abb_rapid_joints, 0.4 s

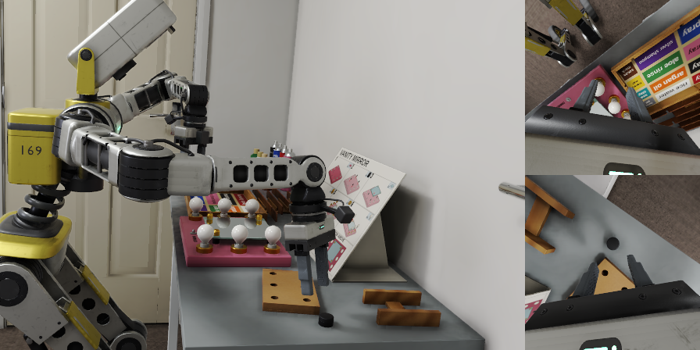R joints 83 65 -83 82 -104 85 63, 505 -451 67, 15 -16 -98, -71 -70 1, 52. L joints 120 49 -102 130 -68 86 -151, 310 158 163, 0 0 -100, 75 66 0, 52. Torso joints 310. Base. Camera 205 -1303 430, 21 96 -18, 98 -19 8
T_ROB_R: MoveAbsJ [83.4,65.0,-83.3,82.3,-104.3,84.9,62.8], vmax, fine, tool0;
T_ROB_R: g_MoveTo 51.8;
T_ROB_L: MoveAbsJ [119.8,49.4,-102.3,130.4,-68.4,86.3,-150.6], vmax, fine, tool0;
T_ROB_L: g_MoveTo 51.7;
Set_torso [310.5];
Set_base [0.0,0.0,0.0];

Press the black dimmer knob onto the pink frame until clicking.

T_ROB_R: MoveAbsJ [82.6,62.9,-86.0,74.2,-104.7,78.9,58.0], vmax, fine, tool0;
T_ROB_L: MoveAbsJ [120.0,49.4,-102.1,130.3,-68.1,86.5,-150.7], vmax, fine, tool0;
Set_torso [308.9];
Set_base [0.2,0.0,0.0];
